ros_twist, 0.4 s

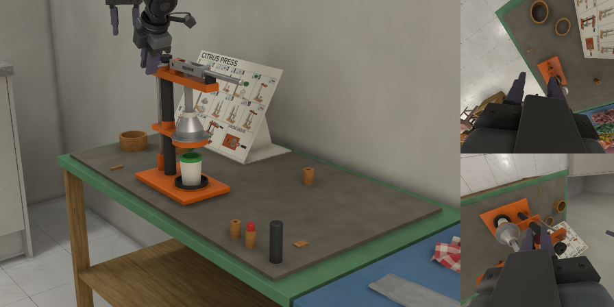R 350 16 1127, 12 50 -86, 1 87 50, 16. L 415 245 1182, 0 0 -100, 80 -60 0, 47. Base. Camera -472 -1411 1467, 57 75 -33, 80 -60 -1

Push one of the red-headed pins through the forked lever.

right_twist: {linear: {x: 0.005, y: 0.000, z: 0.000}, angular: {x: 0.00, y: 0.00, z: 0.01}}
right_gripper: {position: 0.000}
left_twist: {linear: {x: 0.000, y: 0.000, z: 0.000}, angular: {x: 0.00, y: 0.00, z: 0.00}}
left_gripper: {position: 0.047}
cmd_vel: {linear: {x: 0.000, y: 0.000}, angular: {z: 0.000}}
